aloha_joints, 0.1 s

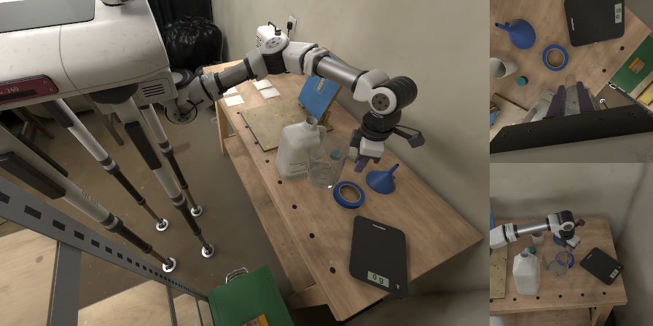R joints 4 112 87 77 73 91 -40, 665 -431 1142, 8 -10 -99, -68 -73 1, 22. Torso joints 687. Camera 222 -635 1624, 23 55 -80, 92 -38 0
[0.077, 1.956, 1.526, 1.336, 1.275, 1.591, -0.693, 0.20, 0.687]

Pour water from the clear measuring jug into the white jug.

[0.040, 1.941, 1.438, 1.393, 1.320, 1.582, -0.603, 0.00, 0.687]
